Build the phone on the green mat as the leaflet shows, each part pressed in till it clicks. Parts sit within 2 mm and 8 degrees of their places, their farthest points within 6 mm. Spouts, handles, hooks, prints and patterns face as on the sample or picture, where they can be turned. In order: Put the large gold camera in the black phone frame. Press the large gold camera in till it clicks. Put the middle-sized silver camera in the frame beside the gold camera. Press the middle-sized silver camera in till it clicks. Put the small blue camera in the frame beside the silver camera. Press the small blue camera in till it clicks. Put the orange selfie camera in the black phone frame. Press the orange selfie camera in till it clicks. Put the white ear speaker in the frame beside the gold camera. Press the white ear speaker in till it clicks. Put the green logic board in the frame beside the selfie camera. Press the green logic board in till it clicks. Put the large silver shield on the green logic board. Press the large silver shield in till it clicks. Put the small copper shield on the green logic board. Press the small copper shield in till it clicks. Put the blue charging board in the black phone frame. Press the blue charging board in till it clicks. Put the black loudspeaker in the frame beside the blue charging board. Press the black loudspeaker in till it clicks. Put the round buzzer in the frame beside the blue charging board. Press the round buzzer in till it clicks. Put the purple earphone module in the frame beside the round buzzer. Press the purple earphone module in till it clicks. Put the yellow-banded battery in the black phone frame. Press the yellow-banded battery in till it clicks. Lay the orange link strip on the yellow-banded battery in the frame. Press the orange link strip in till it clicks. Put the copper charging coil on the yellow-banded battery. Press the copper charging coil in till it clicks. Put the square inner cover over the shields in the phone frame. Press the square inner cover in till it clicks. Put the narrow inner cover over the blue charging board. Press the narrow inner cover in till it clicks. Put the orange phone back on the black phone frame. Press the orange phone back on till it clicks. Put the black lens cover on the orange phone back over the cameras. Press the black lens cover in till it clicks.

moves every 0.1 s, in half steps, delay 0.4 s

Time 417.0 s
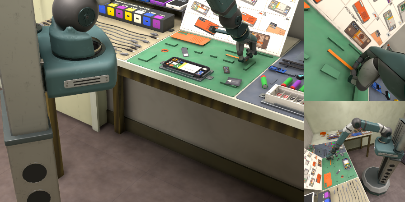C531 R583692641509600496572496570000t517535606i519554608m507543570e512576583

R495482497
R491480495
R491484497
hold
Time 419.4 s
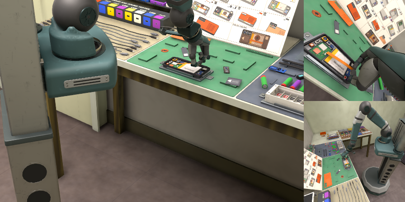C531 R536683614506599489563505578000t517535606i519554608m507543570e495547575

R500508500498500502500
R500516500497500505500
R502522500
R502522500
R502518498500502500500
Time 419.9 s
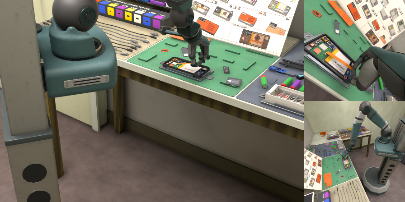C531 R536684614506599489563505578000t517535606i519554608m507543570e495547575

R500514498
hold
R500502500500500500500
hold
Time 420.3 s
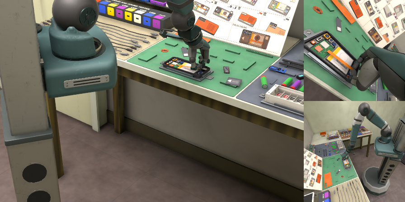C531 R536687614504599487563508577000t517535606i519554608m507543570e497550577

hold
hold
Rt501500500i500499500
Rt500498500i500502500
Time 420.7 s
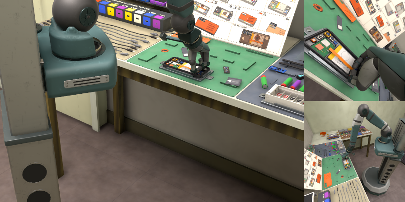C531 R536689614504599487563508577000t517535606i519554608m507543570e498551577

Rt500496500i500504500
Rt500497500i499507500m500500501
Rt500499500i499505500m500500502
Rt500501500
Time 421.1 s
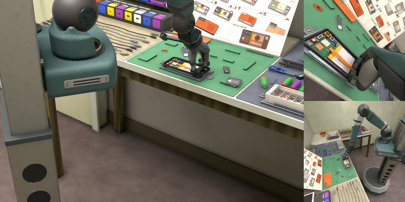C531 R536689614504599487563508577000t518535606i519554608m507543570e498551577

Rm500500502
R500496500m500500502
R500490500
R500488500
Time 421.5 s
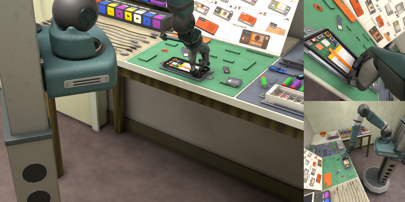C531 R536689614504599487563508577005t517532606i518561608m507543572e498551577

hold
hold
Rm499500501
hold
R498490498t500499500i500501500
